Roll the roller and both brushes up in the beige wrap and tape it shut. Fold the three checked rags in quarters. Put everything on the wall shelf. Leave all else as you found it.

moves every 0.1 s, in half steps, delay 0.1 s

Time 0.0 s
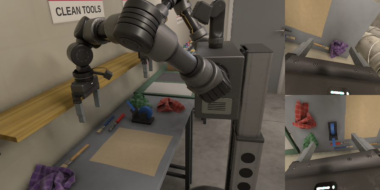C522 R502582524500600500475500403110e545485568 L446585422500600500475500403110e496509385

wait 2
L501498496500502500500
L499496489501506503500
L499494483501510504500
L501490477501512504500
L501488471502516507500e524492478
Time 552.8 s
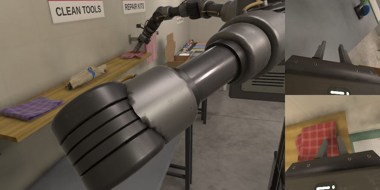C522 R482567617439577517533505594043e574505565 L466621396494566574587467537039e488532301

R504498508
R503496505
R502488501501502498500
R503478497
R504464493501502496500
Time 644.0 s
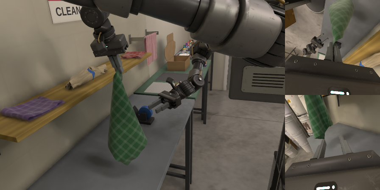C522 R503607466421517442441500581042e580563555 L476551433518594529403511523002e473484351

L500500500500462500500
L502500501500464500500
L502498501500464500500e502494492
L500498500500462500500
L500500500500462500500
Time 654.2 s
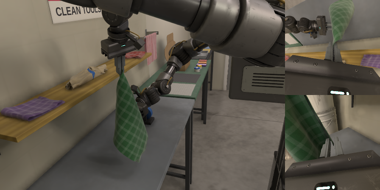C522 R467606441435517426424500566012e547560533 L476551433489594532421511440002e473482351

hold
hold
R501500498500500500495
hold
hold
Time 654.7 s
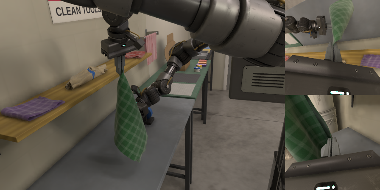C522 R467606441435517426425500566002e547560533 L476551433489594532421511440002e473482351

hold
hold
hold
hold
hold
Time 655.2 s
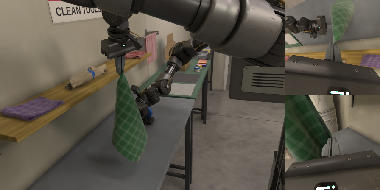C522 R467606441435517426425500566002e547560533 L476551433489594532421511440002e473482351

hold
hold
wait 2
R504500501 L503500499498506499500
R505500504503500499500 L502500501498514499500
R506498506503500497500 L500500500500524500500e502498494
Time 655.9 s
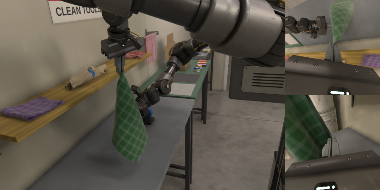C522 R467606441435517426425500566002e547560533 L476551433490594532419511442002e473482351

R506498508503500497500 L500500500499532502500
R505498510506500496500 L500500500497536501500
R507498511506500496500 L500500500498536499500
R507498511505500497500 L500500500498538499500
R507498511505500497500 L502502501498538499500
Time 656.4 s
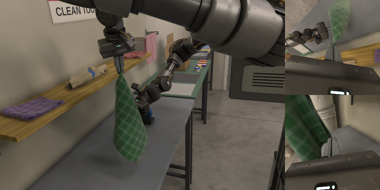C522 R469606444436523427425500566002e547556536 L476551433500595533405511470002e473483349

R507498511504500495500 L502500501498538499500
R509498511504500495500 L500500500497536501500
R510498509505500497500 L500500500497536501500
R507498511505500497500 L500500500499538502500
R507498511506500496500 L500500500499538502500
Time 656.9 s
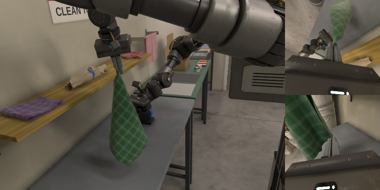C522 R471605447436528428425499566002e548552539 L476551433511595529401510504002e473483352

R509498511506500496500 L500500500498538499500e503488516
R511498512506500496500 L500500500498536499500
R511496512506500496500 L502500501499536502500
R511496512506502496500 L500500500499536502500
R511496510506502496500 L500500500497538501500
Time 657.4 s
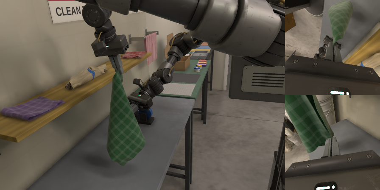C522 R473605450437534430425499566002e549548543 L476552433519595523408509538002e474481356

R510496509506500496500e499478510 L500502500497538501500
R509496511506500496500e497474510 L499500502499536502500
R511498512506500496500 L497500501499536502500
R511496512506500496500 L498500499499536502500
R511494512506500496500 L500502500499538502500e513476532
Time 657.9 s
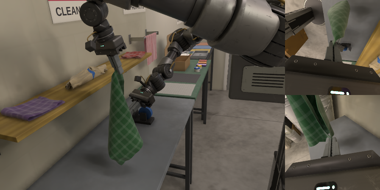C522 R476604453438541432426498567002e549542545 L475552433525596514427509567002e475478364

R511494512506500496500 L500500500499538502500e521462532
R513496513506500494500 L500500500499536504500
R515494513508500494500 L500502500499538504500
R513492513508500494500 L498502499499538504500
R513494513508500494500 L496502501501536503500
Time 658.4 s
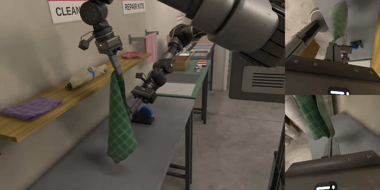C522 R479602456440548435426498567002e550536548 L475552433525597504455509589002e479471372

R513494513508500494500 L497502501501536503500
R513494511508502494500 L497502501499538504500
R513492511508502494500 L500502500499538504500
R515494513506500494500 L500502500501536504500
R512492514506500494500 L497502501501536503500
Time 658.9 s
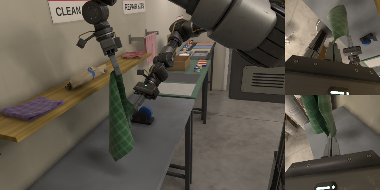C522 R483601460442555440426497568002e550530550 L475553434523597495487508599002e483468379

R511494510508500494500 L496502501501534503500
R506496506 L497502501499522502500
R504498501
hold
hold
